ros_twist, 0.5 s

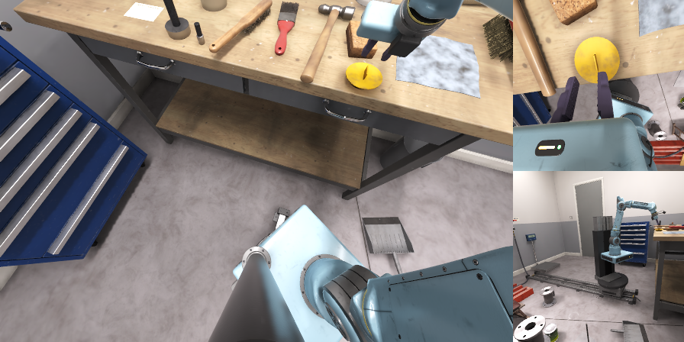R 417 331 984, 33 21 -92, 52 -86 0, 30. Base. Camera -24 227 1250, 24 28 -93, 76 -65 0

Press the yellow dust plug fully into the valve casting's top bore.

twist: {linear: {x: 0.020, y: 0.020, z: -0.085}, angular: {x: -0.01, y: -0.01, z: 0.01}}
gripper: {position: 0.028}
cmd_vel: {linear: {x: 0.000, y: 0.000}, angular: {z: 0.000}}
